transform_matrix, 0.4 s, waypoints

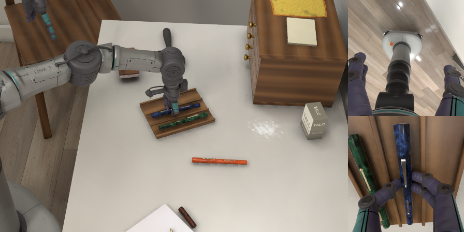R 454 -319 21, 3 -1 -100, 37 93 0, 8, tips 0 -9 95, 8 11 96, -8 10 96. L 276 -19 218, 0 0 -100, 0 -100 0, 83, tips 0 50 96, 8 -49 97, -8 -49 97. Camera -294 -1083 1156, 48 48 -73, 73 -68 3
right matrix: -0.927 0.373 0.028 0.454 0.373 0.928 -0.010 -0.319 -0.029 0.001 -1.000 0.021; gripper: 0.008; thumb: 0.000 -0.009 0.095; index: 0.008 0.011 0.096; middle: -0.008 0.010 0.096
left matrix: 1.000 0.001 0.000 0.276 0.001 -1.000 0.001 -0.019 0.000 -0.001 -1.000 0.218; gripper: 0.083; thumb: 0.000 0.050 0.096; index: 0.008 -0.049 0.097; middle: -0.008 -0.049 0.097

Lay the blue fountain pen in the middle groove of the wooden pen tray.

right matrix: -0.927 0.373 0.028 0.455 0.373 0.928 -0.010 -0.319 -0.030 0.001 -1.000 0.021; thumb: 0.000 -0.011 0.096; index: 0.008 0.012 0.096; middle: -0.008 0.011 0.096
left matrix: 1.000 0.001 0.000 0.275 0.001 -1.000 0.001 -0.019 0.000 -0.001 -1.000 0.218
